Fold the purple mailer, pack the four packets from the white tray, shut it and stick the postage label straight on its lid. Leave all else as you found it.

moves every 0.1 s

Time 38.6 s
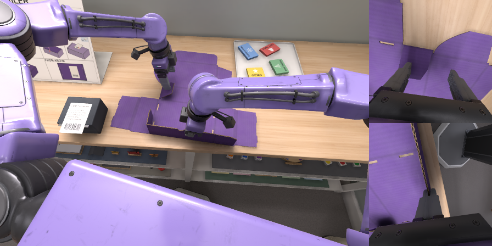C564 R504641305485599496486494401003e590564284 L485644365516599498515500599082e418556318 E517563

L514522498e515511508
L508514499
hold
hold
hold
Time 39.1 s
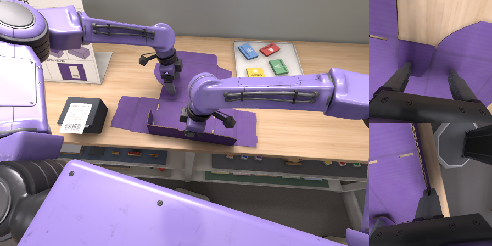C564 R504641305485599496486494401003e590564284 L489650364514599498515500599082e422559320 E517563

hold
L512496496
L523491490500500501500
R501504500 L525487480501500503500
L515487474501500506500
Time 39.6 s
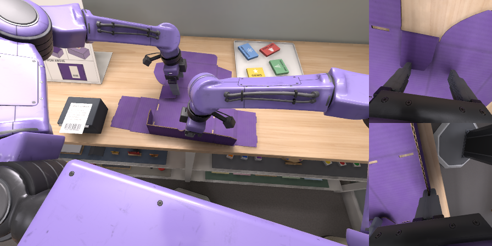C564 R504641305485599496486494401003e590564284 L494648362513599498515500599082e425557320 E517563

R501505499 L495491476501500507500
L476495482501500507500e485487492
R501506499 L462499492e474495491
L455501500500500503500e467500489
R501507500 L453502504e465503488
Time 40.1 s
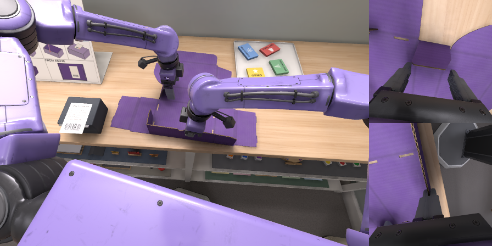C564 R504641305485599496486494401003e590564284 L487646355506600500515499599082e420552317 E517563

L454502505
L465498498
L478493490
L489487484
L495483482499500501500
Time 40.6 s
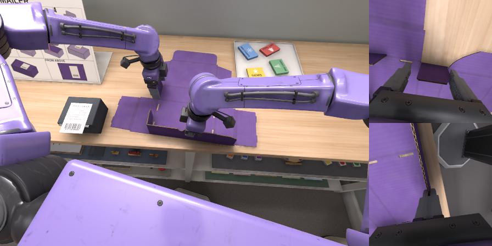C564 R504641305485599496486494401003e590564284 L474644354506600500515499599083e409552312 E517563

R501507500 L497482479497500501500
L498482476496500501500
L497485474495500501500
L498487472495500501500e487495490
L497491470494500501500
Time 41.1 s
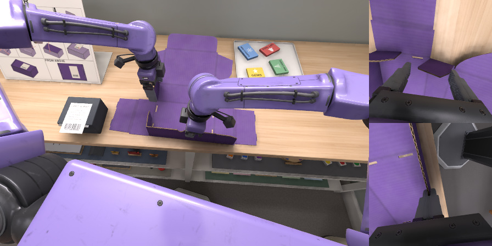C564 R504641305485599496488494401003e590564284 L473637346505600498515501599084e405548308 E517563

L497495468494500501500
L497500467493500501500
L497505467
L496510467
L496515469
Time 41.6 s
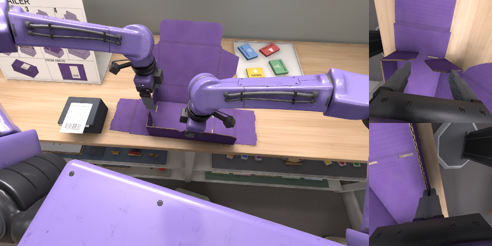C564 R504642305485599496488494401003e590564284 L473634336504600496515504599083e401547305 E517563

L497515477
L498514486
hold
L499511499495500500500
hold
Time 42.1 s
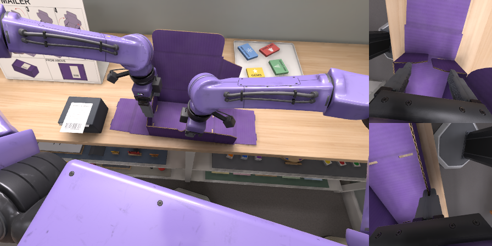C564 R504642306485599496488494401003e590564285 L472635330504600495514504599081e399547304 E517563

hold
L498510496496498500500
L498511492496496500500
L498512492501496500500e495505498
L498513496505497500500
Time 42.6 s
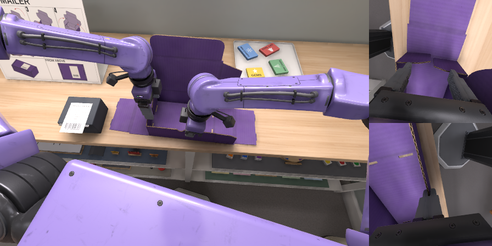C564 R504642306485599496488494401003e589564285 L472636328505600494512505599081e398547303 E517563

L498512500505498500500
hold
hold
hold
hold
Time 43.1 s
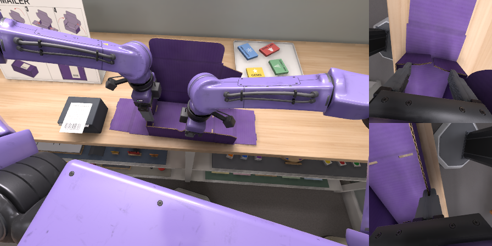C564 R504641306485599496488494401003e590564285 L472636327505600500511499599082e397547302 E517563

hold
R500501503500500500500
hold
hold
hold
R500501502
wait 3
R500501502499500500540
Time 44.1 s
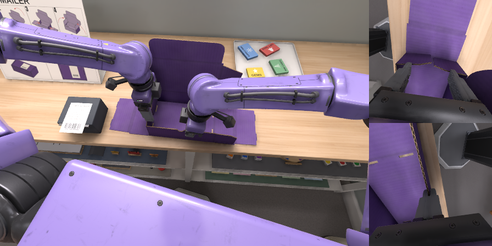C564 R504641305485599497489495401003e590564284 L472636327505600500511500599082e397547302 E517563

R500501502499500500540
R500501502499500500540
R499501502500500500535
hold
hold
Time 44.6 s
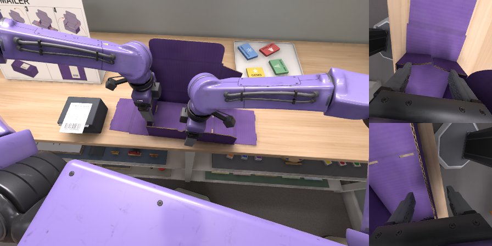C564 R504641305485599496489495401070e589564284 L472636327505600500511500599082e397547302 E517563

R503501502499501500500
R518500502499503501500
R535500503500502502500e535502482
R549501503501501504500e550507472
R555504503503499506500 L499509502500500500500
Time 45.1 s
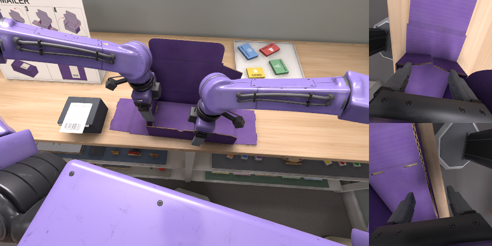C564 R512641306483598497487495401070e598564280 L472636327505600500511500599082e397547302 E517563

R557507504504499508500
R557508504504499509500
R558508504505499509500e552518447
R554508507504498507500e542517452
R540506517503499502500
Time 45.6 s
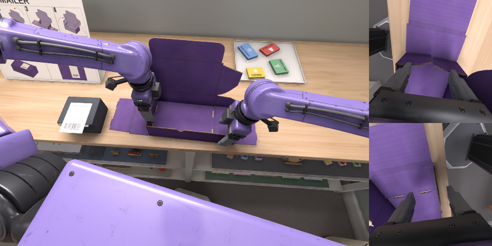C564 R532643307473596502489499401070e618570263 L472636327505600500511500599082e397547302 E517563

R523504529501499497500
R506502539
R494501542
R483501540e474502530
R475500535e472504530
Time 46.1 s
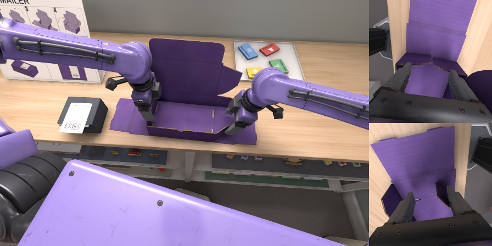C564 R539644318474597503490500401071e615570267 L472636327505600500511500599082e397547302 E517563

R466500528e472504528
R461500519
R458501508
R457501497
R459501487
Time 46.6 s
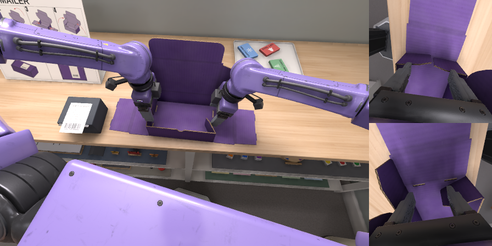C564 R526644325474597503490500400070e604571276 L472636327505600500511500599082e397547302 E517563

R465501481e486498510
R476501484
hold
hold
hold
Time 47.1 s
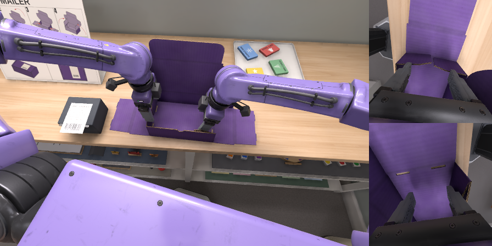C564 R515645320474597503490501401070e600571279 L472637327505600500511500599082e397548302 E517563

R499501501
hold
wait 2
R499501502
R498502503
hold
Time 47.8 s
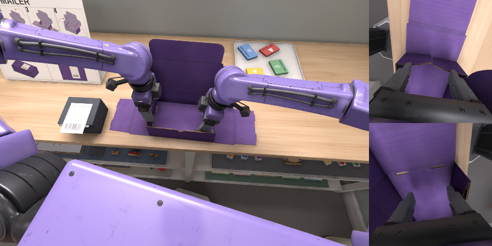C564 R515645319474597503490500401070e600571279 L472637327505600500511500599082e397548302 E517563

hold
hold
R500498501500500500460
R501482499501501502460
R505466497503501504460
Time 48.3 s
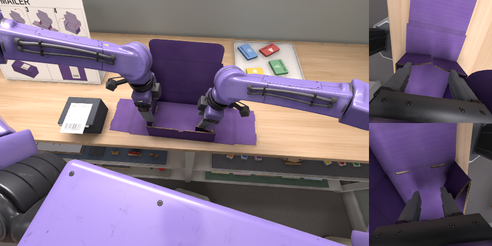C564 R515645319474597503490500401044e600570279 L472637327505600500511500599082e397548302 E517563

R515458497504502508469e531486475
R528462497505502511500e542496464
R542475500506502514500e551509452
R551487503506502515500e552518445
R554498510507501516500
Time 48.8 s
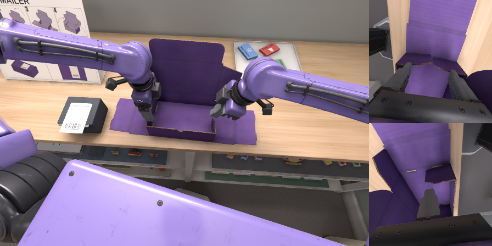C564 R526631318461591511487506401000e616569266 L472637327505600500511500599082e397547302 E517563

R554505518506501516500
R551510527506501516500
R549512534506501515500
R542513542506501513500e506523487
R534513549506501511500e498522501
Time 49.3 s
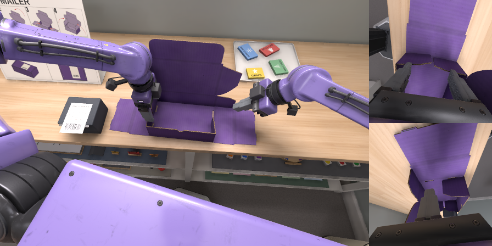C564 R545633327443580518484511402000e625578251 L472637327505600500511500599082e397547302 E517563

R522514555505500509500e489523516
R510516556504500507500
R493525545503500505500
R478531528501501503500
R475527502499505503500
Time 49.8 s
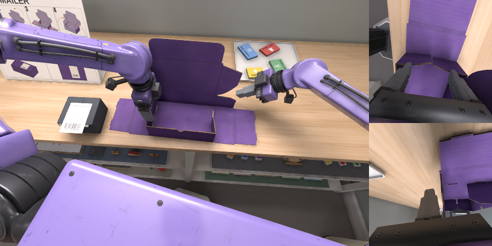C564 R548640345435573522483514402000e620586259 L472636327505600500511500599082e397547302 E517563

R479518481497510503500
R484509466494516502500
R485503462493519501500e517488476
R482501467491522499500
R479501473490523497500
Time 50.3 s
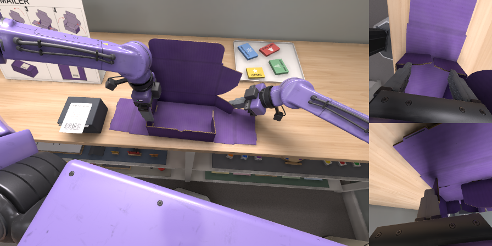C564 R541644335439574529464507407000e623583254 L472636327505600500511500599081e397547302 E517563

R478500482489523496500
R479500488488524496500
R479501493488524496500e488484520
R480501496488525496500
R480501498488525496500
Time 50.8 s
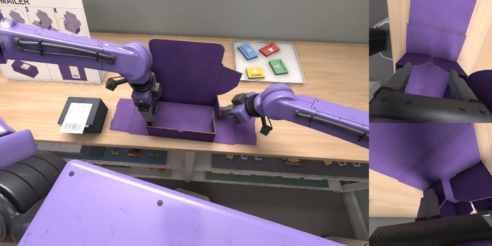C564 R534645329453581535437497422000e621577259 L472637327505600500511500599082e397548302 E517563

R481501499489525496500
R482501501489525497500
R482500502490526497500
R481500503490526498500
R481500505491526498500
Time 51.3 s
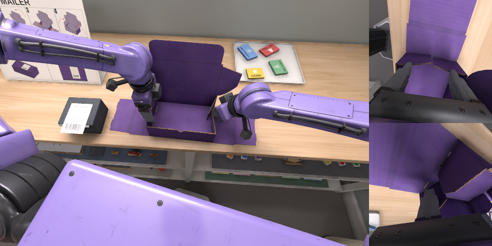C564 R527645329469588536415492448000e613572269 L472637327505600500511500599082e397548302 E517563

R480501507491526499500e472493525
R480501509492526500500
R481501511492526501500
R483500513492526502500
R485500515492526503500
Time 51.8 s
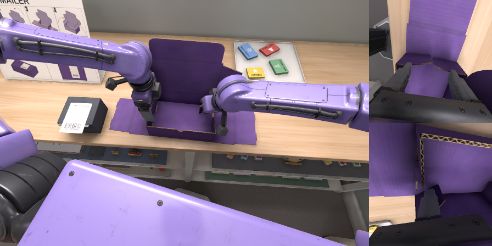C564 R520644331481592535403488478000e602568278 L472636327505600500511500599082e397547302 E517563

R487501516493525504500e477498514
R491501513495518504500
hold
hold
hold
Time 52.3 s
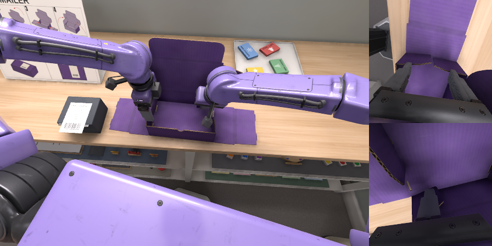C564 R517644335486594532401483504000e596567281 L472636327505600500511500599082e397547302 E517563

hold
hold
R500490496495501498500
R501478490490501496500
R501468484485502494500e491475501
R501466483484501494500e490476501
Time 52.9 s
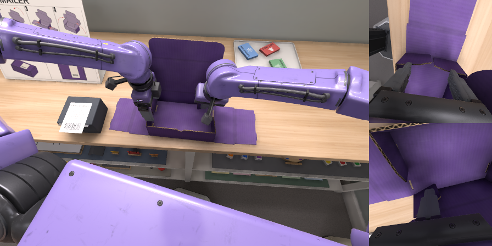C564 R517639333489596526401486507000e594563282 L472636327505600500511500599082e397547302 E517563

R500474487487501496500e494483500
hold
R500494497
hold
hold
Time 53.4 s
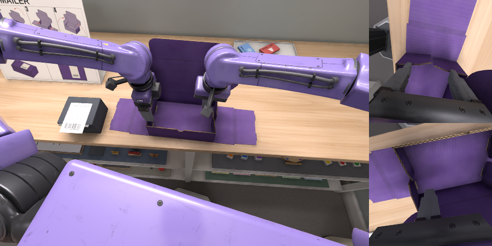C564 R517633329492599515401491509000e593559282 L472636327505600500511500599082e397547302 E517563

hold
hold
hold
R509501495496500497540
R519503488492500495540
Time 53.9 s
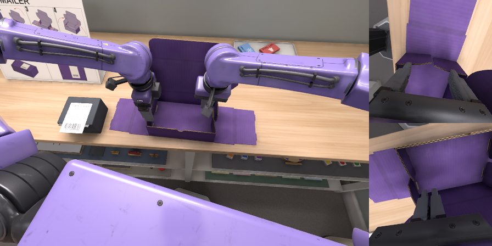C564 R518633328493599514401492509024e593559282 L472636327505600500511500599082e397547302 E517563

R527506483489501494540e510498494
R528512482488501494511
R522521486490501496500
R514530491493500497500
R507537496e500519504
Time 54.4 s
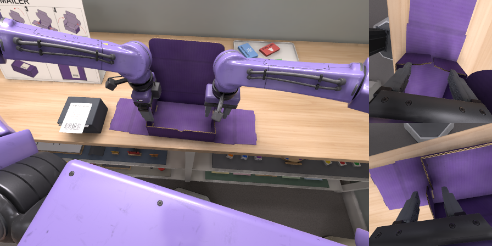C564 R527639322500600501401499510049e596560280 L472636327505600500511500599082e397547302 E517563

R503538500e498521505
R501530501
hold
hold
hold
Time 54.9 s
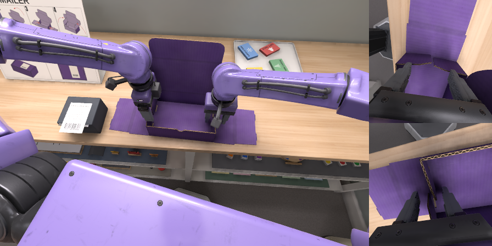C564 R528647322500600501401500510049e596565281 L472636327505600500511500599082e397547302 E517563

hold
hold
R499501501500500500460
R499501502500500500460
R499501502500500500468
R500501502
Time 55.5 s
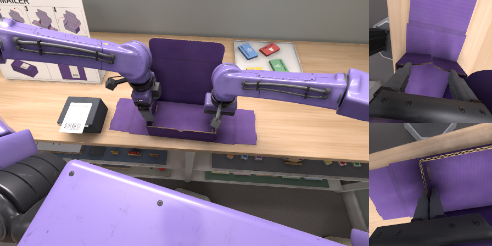C564 R528647322500600501401500510007e596565281 L472636327505600500511500599082e397547302 E517563

hold
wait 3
L499509501500500500475
hold
hold
hold
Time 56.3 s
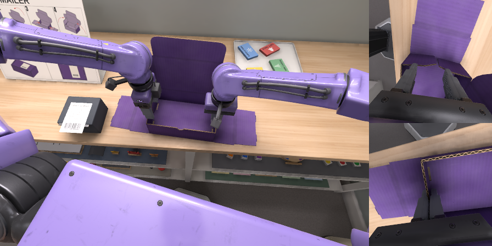C564 R528647322500600501401500510007e596565281 L472636326505600498511501599058e397547302 E517563

L496500505501498499500
R499501502499500500500 L491485507501494499500
L484477511500488498500
L478478512498482498500
L474486512497478498500
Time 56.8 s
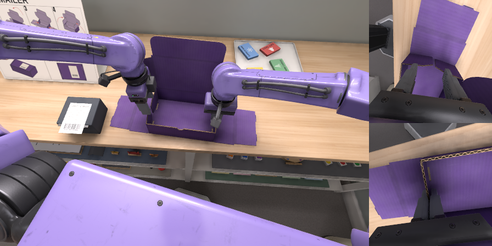C564 R528647321500600500401500510007e596565280 L468632328506600498501502600057e393547297 E517563

R501501500 L472494512496476498500
R501501503 L471498513495475498500e479518483
R503501507500500501500 L471500513495475498500
R504501511 L471501514495474498500
R505501514 L471501514495474498500
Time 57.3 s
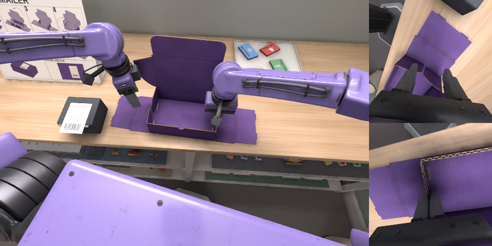C564 R528648323500600500401500510007e596565281 L457630333511599495469508595057e384554290 E517563

R505501515500500501500 L472501514495474498500
R505501515500500502500 L471501513495474498500e484524483
R504501515 L471501514495474498500e485533485
R505501515e501506500 L471501513495474498500
R505501515501500502500e500508501 L471501514495474498500
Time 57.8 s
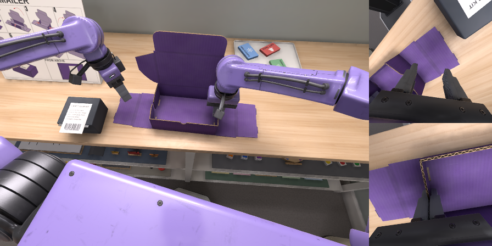C564 R530648328498600500401498510007e595567281 L446630338516598493439516578057e378564283 E517563

R505501515501500502500e501507500 L470501514495475498500
R505501514501500503500e503508499 L471501513495475498500
R505501513501500504500 L471501513495475498500
R505501511501500505500 L471501513495474498500
R504501508501500506500 L471501514495474498500e496517491
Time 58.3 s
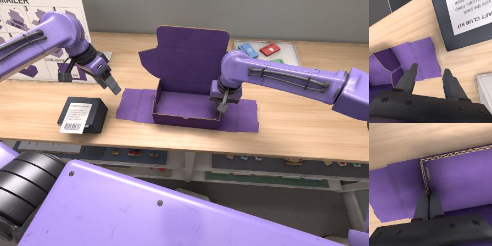C564 R532648334494600501401494510007e596569281 L435630343522597493418522552057e375576278 E517563

R503501505501500506500 L471503514495474498500
R502501503501500506500 L471506513495474498500
R502501502501500506500 L476518511495478497500
R502501501501500507500 L484536508496484495500
R502501501501500507500 L498548504497491494500
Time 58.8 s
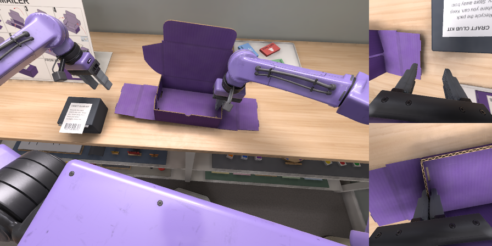C564 R532648335488599502401487510007e599571279 L425633348527596494407528524057e374581275 E517563

R502501501501500507500 L514552501498495494500
L521541499499498496500
L517526498
R501501500500500502500 L510513499
hold
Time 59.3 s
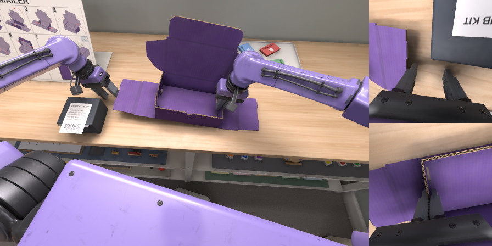C564 R533648335481598503402481510007e602572278 L429649348533594493408534518057e375576279 E517563

hold
hold
hold
R499501500499500497500 L505494500
R498501500499500493500 L509488499
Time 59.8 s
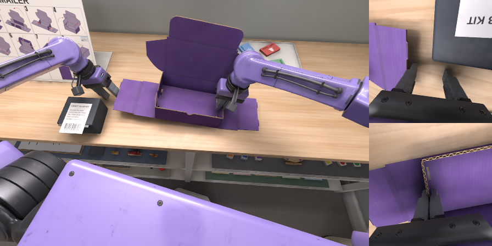C564 R533648335481598502402481510007e602572278 L430650348533594494408534518057e375575279 E517563

R497501500498500490500 L513482499
R497501500498500488500 L514480498
R497501500499500488500e479493512 L515479498
R498501500499500488500 L516478498
R498501500500500491500 L520474497500499502500
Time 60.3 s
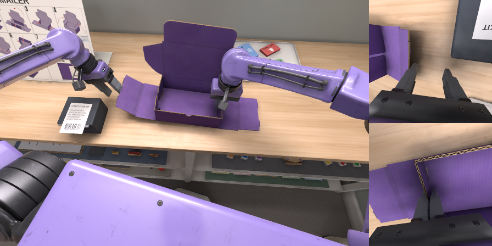C564 R532648335495600500401495510007e595569281 L435643347533594494408534518056e376574279 E517563

L524471496501498504500
L529469494501497507500
L533470493502497509500
L536473492502496511500
L538477492502496512500
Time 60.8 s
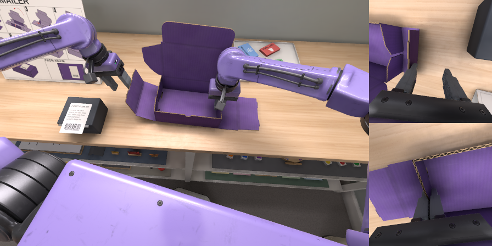C564 R532648335499600500401499510007e593568283 L445632345525597496404525515056e378565284 E517563

L539481492502496513500
L541485491502496514500
L542489492502497515500e547448532
L543492493502498515500e553453532
L540497494501500511500e548466527
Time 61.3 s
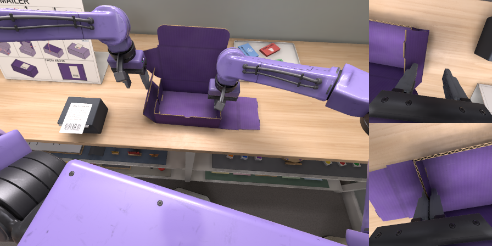C564 R532648335500600501401500510007e593568283 L460625343506600500401506510056e393544295 E517563

L536502494e540478522
L531506495500500503500e531488518
L528509497
L526513497
L523517498
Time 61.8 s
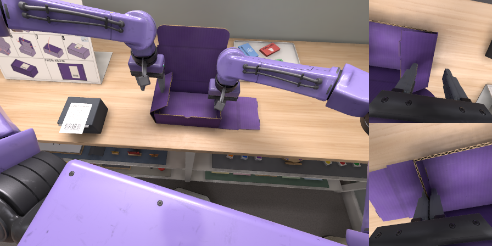C564 R532648335500600501401500510007e593568283 L474627341500600500400500510057e406538303 E517563

L519521498
L513524499
L506527499
L501528500e505513510
L496529501
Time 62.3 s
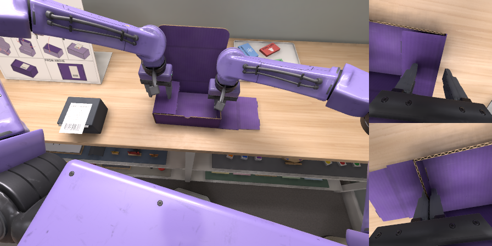C564 R531647335500600501401500510007e592568283 L478636340500600500401500510057e412539308 E517563

L493529501
L490529501
L490529501
L492530501
L494529501
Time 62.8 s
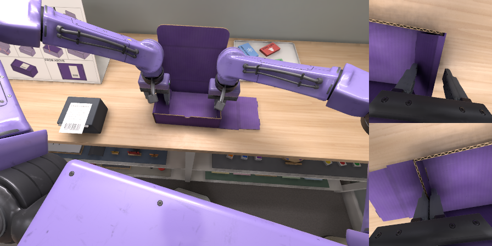C564 R531647335500600501401500510007e593568283 L475647340500600500401500510057e412544310 E517563

L496522501
hold
hold
hold
hold
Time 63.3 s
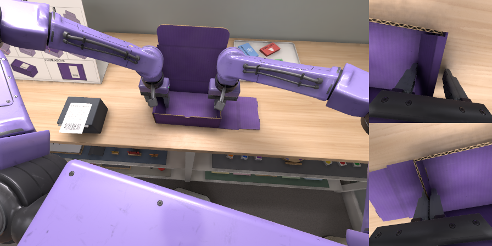C564 R531647335500600501401500510007e593568283 L475651341500600500401500510057e414546312 E517563

L499501501500500500460
L499502501500500500460
L499501501500500500460
L499499500500500500469
L500498500
